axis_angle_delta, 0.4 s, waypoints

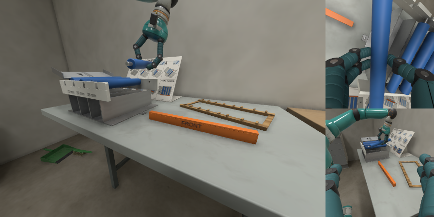R 329 -207 1064, 26 96 -7, 97 -26 4, 126, tips 0 -75 146, 12 74 147, -12 74 147. L 491 354 955, -28 26 -92, -43 83 37, 20, tips 0 18 144, 12 -20 146, -12 -19 146. Base. Head 34 17. Camera 168 53 917, 79 54 -30, 56 -83 0

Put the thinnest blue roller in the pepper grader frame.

right position: 0.0 0.0 0.0
left position: -2.7 5.5 -2.3; rotation: 0.25 0.18 -0.95 21.5; gripper: 0.6; thumb: 0.0 -3.5 -2.0; index: 0.0 3.0 -1.4; middle: 0.0 3.0 -1.4
base: 0.0 0.0 0.0
